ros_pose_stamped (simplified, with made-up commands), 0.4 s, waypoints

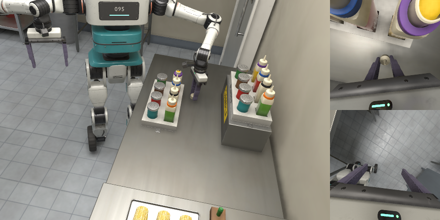R 361 -345 1057, 0 0 -100, 0 -100 0, 128. L 441 371 859, 1 0 -100, -100 3 -1, 36. Base. Camera 1521 -191 1780, -71 26 -66, 26 96 11
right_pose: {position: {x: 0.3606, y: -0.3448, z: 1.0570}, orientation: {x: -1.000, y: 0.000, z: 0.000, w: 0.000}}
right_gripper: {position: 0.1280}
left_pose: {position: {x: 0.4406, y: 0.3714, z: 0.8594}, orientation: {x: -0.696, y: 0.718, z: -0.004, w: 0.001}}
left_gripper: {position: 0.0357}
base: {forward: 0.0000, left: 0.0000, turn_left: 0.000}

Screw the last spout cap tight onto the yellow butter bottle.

right_pose: {position: {x: 0.3604, y: -0.3449, z: 1.0571}, orientation: {x: -1.000, y: 0.000, z: 0.000, w: 0.000}}
left_pose: {position: {x: 0.4304, y: 0.3544, z: 0.9714}, orientation: {x: -0.726, y: 0.688, z: -0.003, w: -0.002}}
left_gripper: {position: 0.0257}
